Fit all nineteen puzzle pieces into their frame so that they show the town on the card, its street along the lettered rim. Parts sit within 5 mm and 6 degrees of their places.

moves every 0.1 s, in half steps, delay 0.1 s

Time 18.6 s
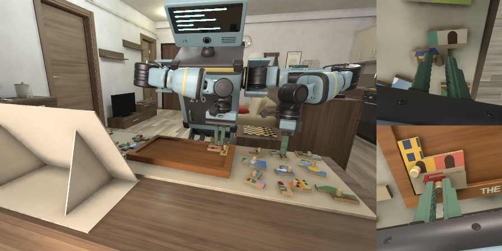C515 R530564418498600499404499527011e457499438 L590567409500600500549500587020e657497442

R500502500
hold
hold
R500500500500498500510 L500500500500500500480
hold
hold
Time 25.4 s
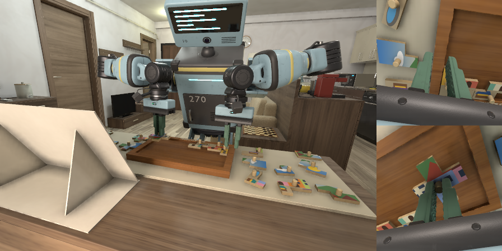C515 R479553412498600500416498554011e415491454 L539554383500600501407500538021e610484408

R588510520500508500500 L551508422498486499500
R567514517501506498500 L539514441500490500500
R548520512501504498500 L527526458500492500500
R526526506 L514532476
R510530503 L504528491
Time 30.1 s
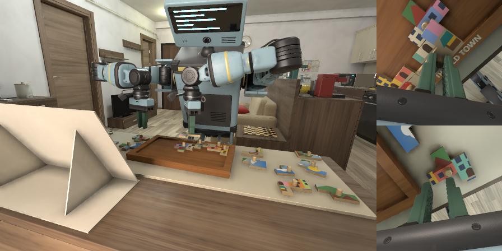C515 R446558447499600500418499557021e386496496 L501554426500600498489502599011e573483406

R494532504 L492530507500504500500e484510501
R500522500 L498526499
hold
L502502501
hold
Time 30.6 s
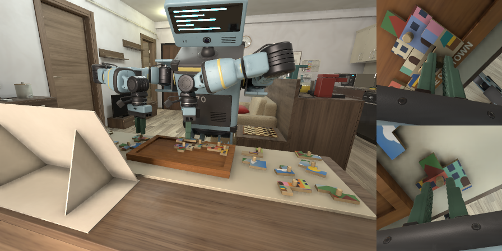C515 R445564448499600500418499557021e386497496 L500560427500600498493502600011e571485406

hold
R500502500 L500502500
R497506501 L500506500503500499500
R497510501 L499510502
R500512500 L499510502
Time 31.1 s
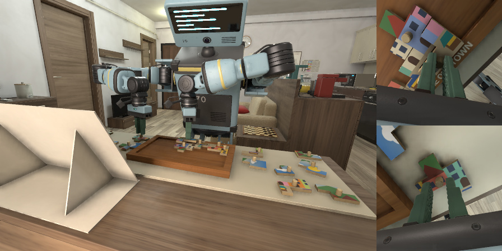C515 R444565448499600500418499557021e386498497 L500561427500600499493500600011e571486406

R500510500 L502508501
R500510500 L502508501
R500510500 L500510500
R500510500 L500510500
R500508500 L500506500
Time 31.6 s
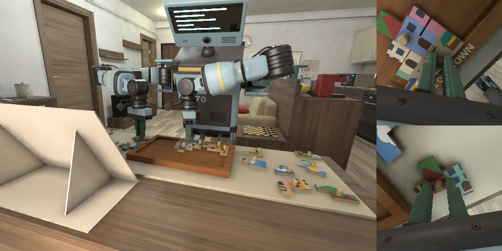C515 R444567448499600500418499557021e386499496 L500564428500600500493500600011e570488406

L500502500
hold
hold
R500500500500500500479 L500500500500500500510
hold
hold
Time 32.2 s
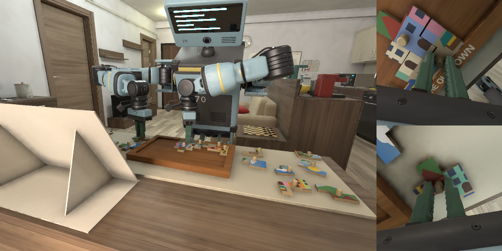C515 R444568448499600500418499557011e386499496 L500564428500600500493500600021e570488406

hold
R500494500 L500496500
R500470500 L500478500
R503448499 L504462497
R517442493 L517464488
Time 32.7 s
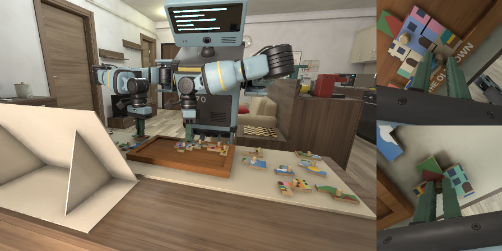C515 R445562448499600500418499557011e386497497 L500559427500600499493501600021e571485406

R536446482 L535476477
R558462468e527470431 L559480460
R575478459 L579484447500498500500
R587486453 L592488438e604490501
R594490448 L598490434501498498500e607494507
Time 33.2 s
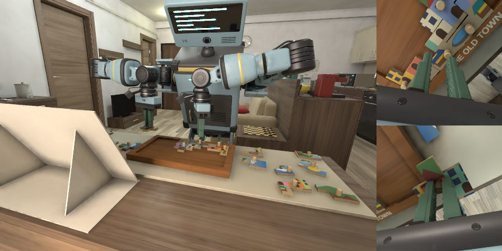C515 R461553439499600500418499557011e395491477 L517554416499600499492501600021e591483405

R596494448500502500500 L598492434501498498500e607500514
R598496449 L598496434e600506519
R596498448 L598498434500498500500e599508525
R596500448 L601500433e590510530
R597502447 L601504433500498500500e582512533
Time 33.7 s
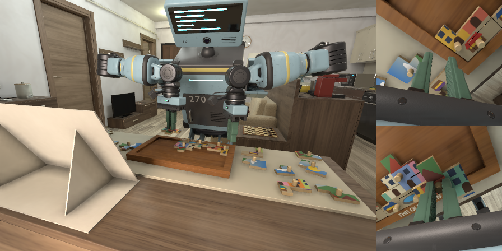C515 R487552425498600501419498558011e416490454 L544553399499600500490500600021e619484411

R597504447 L600506435501498498500e575512534
R594506448 L599506432
R591510449 L596508435498498499500
R582510455 L585510443
R569510462 L572512452498498499500
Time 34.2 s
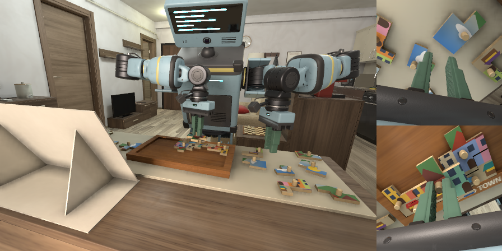C515 R512554412498600501419498558011e442492441 L570555382500600500489500599021e636488420

R549516472 L552522465
R529524481 L533532478
R513530491 L514534489
R504530497 L504528497e497504496
R498518499 L500516500
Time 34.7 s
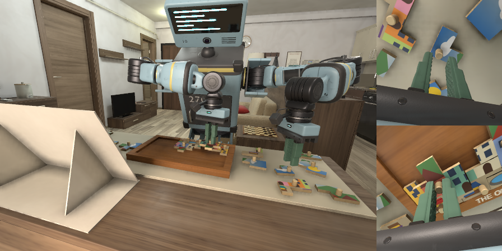C515 R520560408498600500419499558011e450496439 L579562377500600500488500599021e638492422

hold
R500502500500502500500
R500500500
hold
hold
R500504500
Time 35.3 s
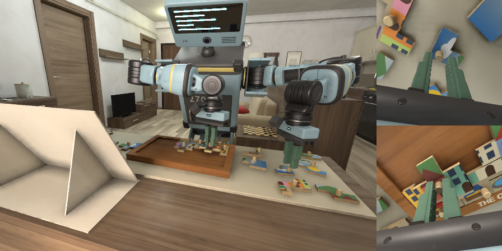C515 R520561408499600500419499559011e450496439 L579563376500600499488501599021e638492422

R500508500499500497500
R500510500
R500508500500502500500
R500508500
R500508500
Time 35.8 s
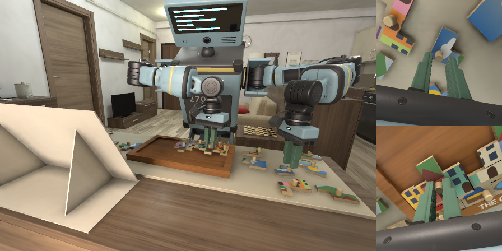C515 R520563408499600500420500559011e450498439 L579563376500600499488501599021e638492422

R500510500
R500508500
R500504500
R500502500
hold
hold
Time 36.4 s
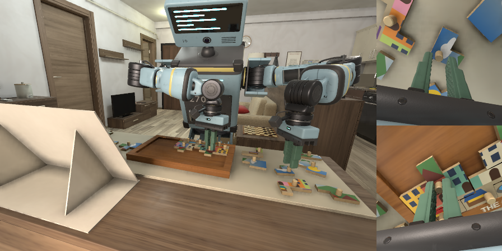C515 R520565408499600500420499559011e450498439 L579563376500600499488501599021e638492422

R500502500500500500510
hold
hold
hold
R500494500 L500494500
R500478500 L500478500
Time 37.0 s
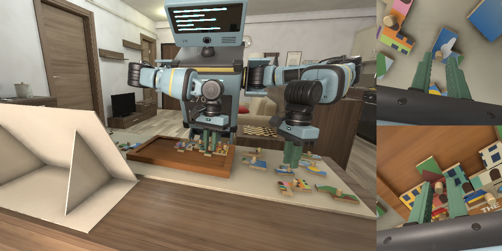C515 R520565408499600500420499559021e450498439 L579563376500600499488501599021e638492422

R495462502500498500500 L500464500
R480462506500496500500 L500470500
R459470511500494500500 L500484500
R430480517500490500500 L500494500
R407484522500488500500e409482532 L498494499
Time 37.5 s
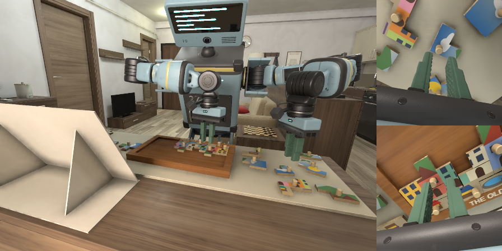C515 R514557409499600499417500556021e441494441 L579557376500600499488501599021e639490422

R389488527500486500500
R384492529502484501500
R381492529502482501500
R381494529502482501500
R379496530501484503500e411494575
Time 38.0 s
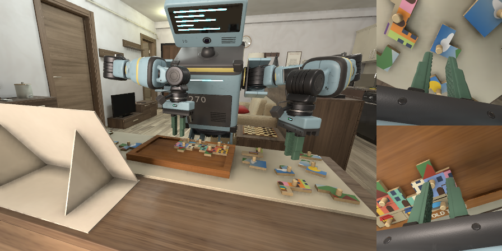C515 R483554416500600500410500543021e413492456 L578556376500600499488501599021e639490422

R381500529499484502500e416496582
R382502528500482500500e423500587 L500500500499498502500
R381504529502482501500
R381502529502484501500 L499500497500500500500
R380506529501484503500
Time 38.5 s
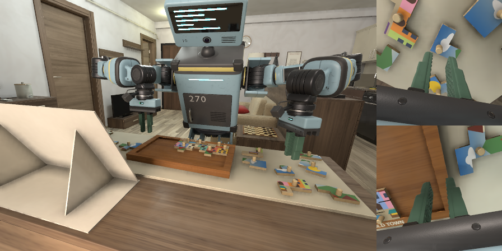C515 R451554424500600500404500528021e393493480 L578556376499600499487501599021e639490422

R380508529499484502500 L500500500
R386508529500484500500
R399508525500486500500
R414510521501488503500e483502558 L500504500
R439522515501490503500 L500518500
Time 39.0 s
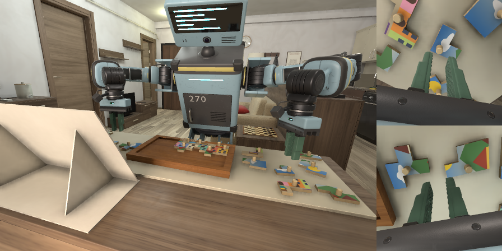C515 R421556432500600500401500515021e384496501 L578556376499600499488501599021e639490422

R459532507 L500530500
R480534504500498500500 L501532498
R493528501 L500526500
L500514500
R503504499 L500504500
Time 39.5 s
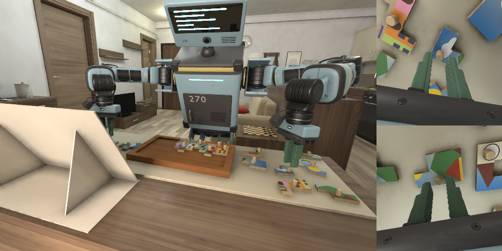C515 R413563434499600500401499511021e384498504 L578563376500600499488500599021e638492422

hold
hold
L500500500
L500504500502500501500
L500508500
L500510500501502503500
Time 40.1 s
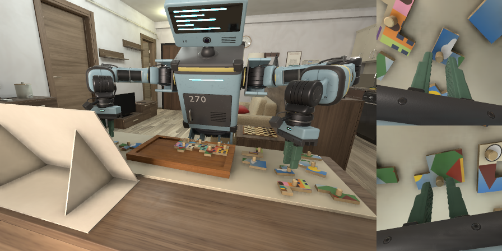C515 R414564433499600500401499511021e384498504 L579564376499600500488500599021e638493422

L500510500
L500510500
L500510500
L500510500
L500508500
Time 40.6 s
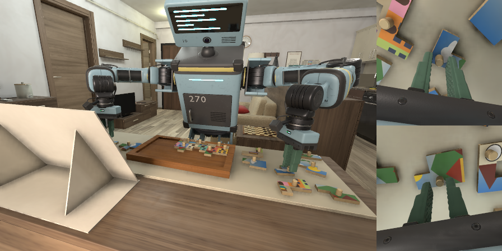C515 R414564433499600500401499511021e384498504 L579566376498600500488500599021e638494422

L500506500
L500502500
hold
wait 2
R504500500 L506500501 B501498500
R513500502 L513500500 B502494500
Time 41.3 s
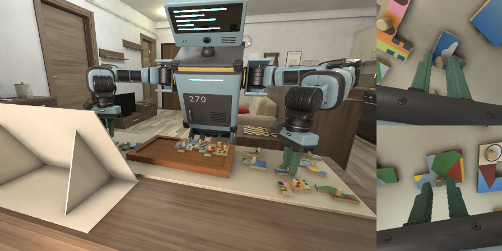C515 R414563433499600500401499511021e384498504 L579567376498600500488500599021e638494422

R518500500 L518500500 B503491500
R520502501 L520500501 B503489500
R523500502 L523500502e513494511 B504489500
R523500502 L523500502 B504489500
R520500501 L518498500 B503491500
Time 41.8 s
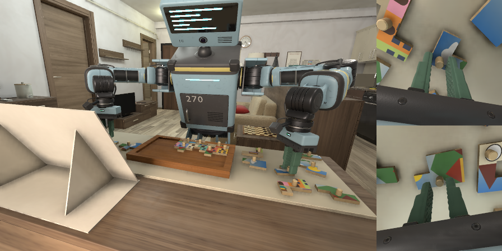C515 R414563434499600500401499511021e378498501 L579567376498600500488500599021e636494424

R513500500 L513500500 B502493500
R506500501
hold
hold
hold
